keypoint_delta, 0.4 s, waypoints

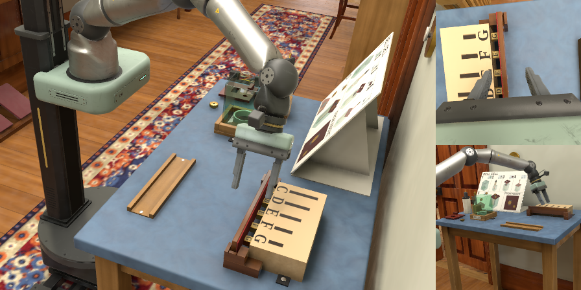R 114 597 774, -15 91 -39, -93 0 36, 60. Camera 1493, 4 54 84, 100 -7 0

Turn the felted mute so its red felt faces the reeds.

R437449524501500501501500501
